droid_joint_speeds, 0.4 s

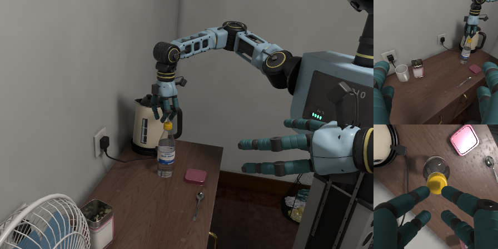R joints 44 107 -50 113 -80 81 92, 344 -479 247, 0 1 -100, -13 99 1, 13, tips 19 -15 131, 19 15 131, -19 15 131, -19 -14 131. L joints 49 45 -23 108 -70 72 -123, 481 88 449, 15 -92 -35, -99 -17 1, 112, tips 19 66 131, 19 -66 131, -19 -66 131, -19 66 131. Torso joints 766. Camera 864 367 679, -54 -73 -42, -82 56 8

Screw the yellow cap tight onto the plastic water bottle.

[0.01, 0.16, -0.12, 0.14, 0.02, -0.14, -0.01, 0.97, 0.000, 0.013, 0.000, 0.000, -0.011, 0.000, 0.000, -0.014, 0.000, 0.000, 0.012, 0.000, 0.00, 0.00, 0.00, 0.00, 0.00, 0.00, 0.00, 0.00, 0.000, 0.000, 0.000, 0.000, 0.000, 0.000, 0.000, 0.000, 0.000, 0.000, 0.000, 0.000, 0.000]
